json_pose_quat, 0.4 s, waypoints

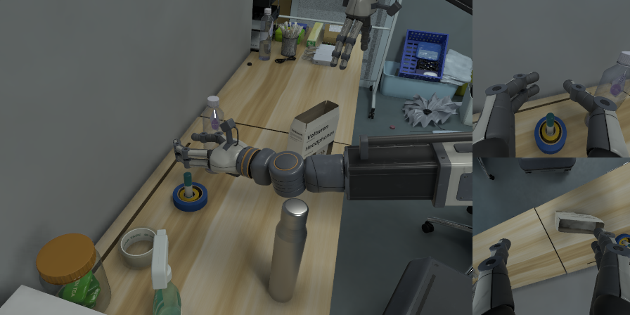R 588 18 304, 0 0 -100, 0 100 0, 126, tips 0 -75 146, 12 74 147, -12 74 147. L 757 420 173, 99 5 -14, 4 -100 -4, 37, tips 0 28 146, 12 -27 146, -12 -27 147. Camera 278 878 628, 48 -64 -60, -78 -62 3
{"right": {"position": [0.588, 0.018, 0.304], "rotation": [0.001, 0.000, -1.000, 0.001], "gripper": 0.126, "thumb": [0.000, -0.075, 0.146], "index": [0.012, 0.074, 0.147], "middle": [-0.012, 0.074, 0.147]}, "left": {"position": [0.757, 0.420, 0.173], "rotation": [0.028, -0.754, -0.002, -0.657], "gripper": 0.037, "thumb": [0.000, 0.028, 0.146], "index": [0.012, -0.027, 0.146], "middle": [-0.012, -0.027, 0.147]}}

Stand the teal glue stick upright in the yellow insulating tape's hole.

{"done": true}
